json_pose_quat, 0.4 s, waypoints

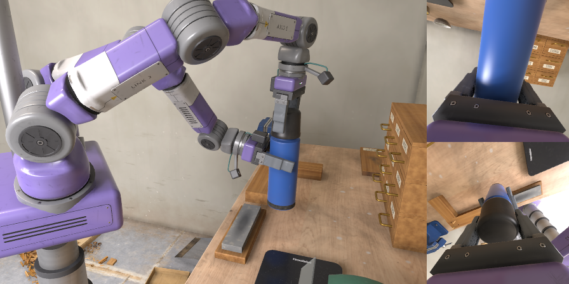R 574 -171 281, -4 6 -100, -84 -55 0, 73. L 588 -186 183, 69 -69 -21, 71 70 0, 77. Camera 57 -859 530, 39 86 -33, 91 -42 -1
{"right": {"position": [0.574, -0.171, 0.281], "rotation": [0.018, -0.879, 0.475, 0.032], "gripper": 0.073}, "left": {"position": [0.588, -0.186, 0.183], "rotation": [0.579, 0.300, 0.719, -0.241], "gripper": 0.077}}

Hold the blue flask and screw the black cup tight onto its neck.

{"right": {"position": [0.573, -0.171, 0.279], "rotation": [0.025, -0.603, 0.797, 0.021], "gripper": 0.063}, "left": {"position": [0.588, -0.185, 0.186], "rotation": [0.582, 0.298, 0.717, -0.241], "gripper": 0.067}}
